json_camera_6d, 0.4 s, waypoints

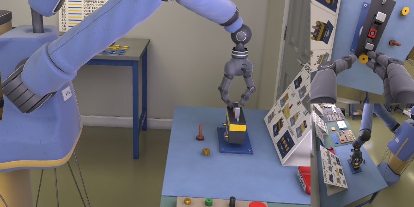R 318 -10 1617, -1 94 34, -99 5 -16, 28, tips 0 -27 176, 15 23 178, -15 22 178. Base. Camera 680, 1 -94 -34
{"arm": {"position": [0.318, -0.010, 1.617], "rotation": [0.167, 0.342, -0.925, -0.986, 0.048, -0.161], "gripper": 0.028, "thumb": [0.000, -0.027, 0.176], "index": [0.015, 0.023, 0.178], "middle": [-0.015, 0.022, 0.178]}, "base": [0.000, 0.000, 0.000]}

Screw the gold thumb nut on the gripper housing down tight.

{"arm": {"position": [0.318, -0.010, 1.617], "rotation": [0.303, 0.330, -0.894, -0.953, 0.101, -0.286], "gripper": 0.027, "thumb": [0.000, -0.025, 0.177], "index": [0.015, 0.024, 0.178], "middle": [-0.015, 0.024, 0.178]}, "base": [0.000, 0.000, 0.000]}
